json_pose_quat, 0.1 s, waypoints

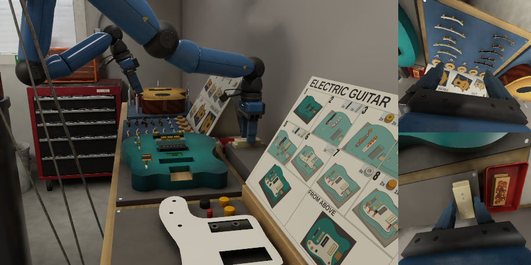R 651 -116 943, 0 0 -100, 14 99 0, 44. L 352 286 1056, 37 0 -93, 0 100 0, 94. Base. Camera 151 -1036 1260, 32 90 -28, 94 -33 1
{"right": {"position": [0.651, -0.116, 0.943], "rotation": [0.002, -0.072, -0.997, -0.001], "gripper": 0.044}, "left": {"position": [0.352, 0.286, 1.056], "rotation": [0.190, 0.001, 0.982, -0.001], "gripper": 0.094}, "base": [0.000, 0.000, 0.000]}

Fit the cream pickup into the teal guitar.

{"right": {"gripper": 0.024}, "left": {"rotation": [0.188, 0.001, 0.982, -0.001]}, "base": [0.000, 0.000, 0.001]}
